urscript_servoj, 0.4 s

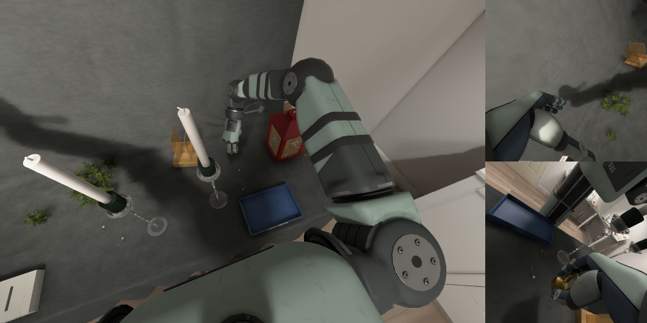R joints 108 8 15 62 -19 -76 -124, 506 -133 119, -1 -1 -100, -80 59 0, 19, tips 12 23 104, 20 55 105, 5 56 106, -9 36 47. L joints 167 40 -39 42 -64 -75 0, 419 553 519, 0 0 -100, -98 19 0, 81, tips 13 10 103, 18 -89 104, 3 -90 105, -11 -90 102. Torso joints 769. Base. Head -20 59. Camera 119 -21 686, 48 -18 -86, -34 -94 0
servoj([1.8763, 0.1314, 0.2664, 1.0852, -0.3314, -1.3207, -2.1636]) # right
rq_move(193) # right
set_thumb([0.012, 0.023, 0.104]) # right
set_index([0.020, 0.055, 0.105]) # right
set_middle([0.005, 0.056, 0.106]) # right
set_ring([-0.009, 0.036, 0.047]) # right
servoj([2.9150, 0.6975, -0.6835, 0.7366, -1.1168, -1.3177, 0.0046]) # left
rq_move(0) # left
set_thumb([0.013, 0.010, 0.103]) # left
set_index([0.018, -0.089, 0.104]) # left
set_middle([0.003, -0.090, 0.105]) # left
set_ring([-0.011, -0.090, 0.102]) # left
set_torso([0.769])
set_base([0.000, 0.000, 0.0000])
set_head([-0.3476, 1.0300])

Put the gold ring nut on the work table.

servoj([1.6640, -0.0197, 0.3467, 0.8767, -0.2912, -1.2697, -2.1048]) # right
rq_move(240) # right
set_thumb([0.014, 0.039, 0.099]) # right
set_index([0.019, 0.047, 0.103]) # right
set_middle([0.005, 0.048, 0.102]) # right
servoj([2.9172, 0.6939, -0.6876, 0.7403, -1.1207, -1.3146, 0.0078]) # left
